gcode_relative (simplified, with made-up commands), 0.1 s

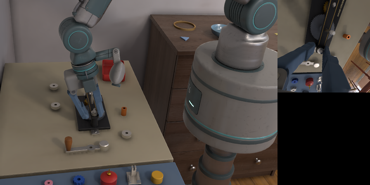R 492 150 60, -26 -3 -97, -96 -12 26, 27. Base. Camera 523 991 652, -15 -84 -52, -99 11 10

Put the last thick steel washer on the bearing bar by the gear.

G91 G1 X-0.6 Y-0.1 Z1.9 A0.0 B0.0 C0.0 S33.1
